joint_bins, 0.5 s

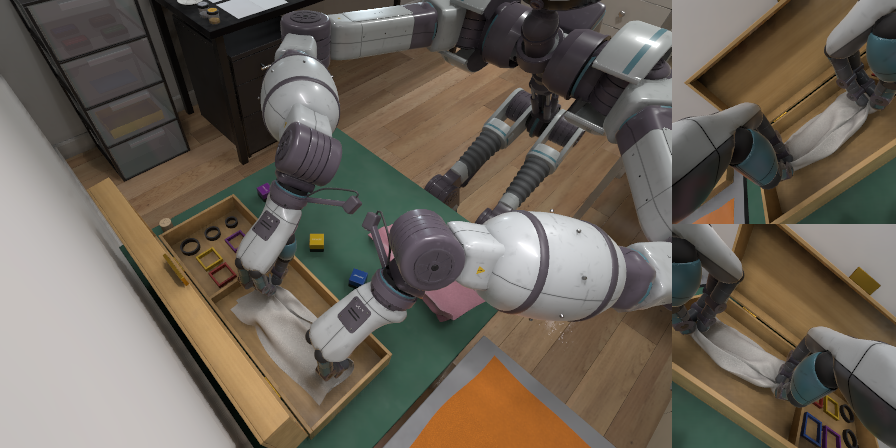R joints 132 23 -86 79 60 -72 54, 968 0 54, 3 -2 -100, 100 8 3, 0, tips 22 46 154, 30 66 155, 6 62 156. L joints 126 39 -76 83 61 -71 40, 969 181 54, 2 2 -100, -100 9 -2, 0, tips 22 -42 153, 29 -60 154, 6 -58 154. Torso joints 207. Base. Camera 1132 333 675, -43 -45 -78, -74 68 2

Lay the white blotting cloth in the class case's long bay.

127 126 129 124 137 120 123 0 128 128 128 128 128 128 128 128 128 128 126 128 124 136 119 124 0 128 128 128 128 128 128 128 128 128 128 128 128 128
